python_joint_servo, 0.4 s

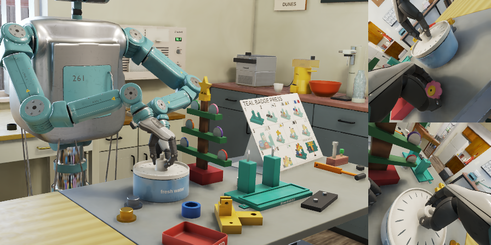R joints 49 9 -54 89 18 -78 37, 533 -1 101, 0 0 -100, 95 32 0, 28, tips 16 25 124, 21 67 125, 4 68 125. L joints 49 40 -82 116 13 -70 71, 418 115 25, 0 0 -100, -98 21 0, 48, tips 14 -15 124, 21 -77 125, 4 -78 125. Torso joints 344. Base. Camera 1558 -922 488, -70 69 -19, 70 72 3
right.servo_j([0.848, 0.158, -0.939, 1.557, 0.321, -1.353, 0.637])
right.gripper.move(0.028)
right.move_thumb(0.016, 0.025, 0.124)
right.move_index(0.021, 0.067, 0.125)
right.move_middle(0.004, 0.068, 0.125)
left.servo_j([0.850, 0.704, -1.434, 2.028, 0.227, -1.216, 1.240])
left.gripper.move(0.048)
left.move_thumb(0.014, -0.015, 0.124)
left.move_index(0.021, -0.077, 0.125)
left.move_middle(0.004, -0.078, 0.125)
torso.move(0.344)
base.move(0.000, 0.000, 0.000)

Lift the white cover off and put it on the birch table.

right.servo_j([0.966, 0.161, -0.888, 1.671, 0.417, -1.545, 0.642])
right.gripper.move(0.013)
right.move_thumb(0.015, 0.037, 0.121)
right.move_index(0.020, 0.059, 0.123)
right.move_middle(0.004, 0.061, 0.123)
left.servo_j([0.850, 0.704, -1.435, 2.031, 0.229, -1.221, 1.241])
left.gripper.move(0.053)
left.move_thumb(0.014, -0.012, 0.124)
left.move_index(0.021, -0.079, 0.125)
left.move_middle(0.004, -0.081, 0.125)
